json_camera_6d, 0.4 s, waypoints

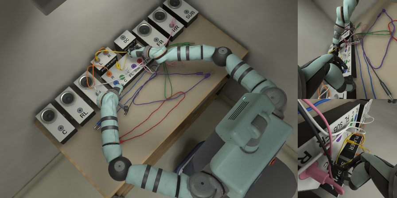R -88 -271 1508, -34 -58 74, -92 37 -13, 0, tips 15 32 91, 16 46 92, 6 38 53. L -139 -18 1397, 0 33 94, -21 92 -32, 12, tips 14 -22 90, 14 -57 91, 5 -37 62. Base. Camera 1421, 0 -34 -94
{"right": {"position": [-0.088, -0.271, 1.508], "rotation": [0.200, 0.724, 0.660, -0.918, 0.375, -0.133], "gripper": 0.000, "thumb": [0.015, 0.032, 0.091], "index": [0.016, 0.046, 0.092], "middle": [0.006, 0.038, 0.053]}, "left": {"position": [-0.139, -0.018, 1.397], "rotation": [0.977, 0.201, -0.074, -0.214, 0.922, -0.324], "gripper": 0.012, "thumb": [0.014, -0.022, 0.090], "index": [0.014, -0.057, 0.091], "middle": [0.005, -0.037, 0.062]}, "base": [0.000, 0.000, 0.000]}

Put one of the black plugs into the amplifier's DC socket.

{"right": {"position": [-0.088, -0.268, 1.506], "rotation": [0.201, 0.724, 0.660, -0.917, 0.375, -0.132], "gripper": 0.000, "thumb": [0.015, 0.040, 0.086], "index": [0.018, 0.037, 0.087], "middle": [0.006, 0.038, 0.053]}, "left": {"position": [-0.139, -0.018, 1.397], "rotation": [0.977, 0.201, -0.074, -0.215, 0.921, -0.324], "gripper": 0.013, "thumb": [0.014, -0.022, 0.090], "index": [0.014, -0.057, 0.091], "middle": [0.005, -0.037, 0.063]}, "base": [0.000, 0.000, 0.000]}
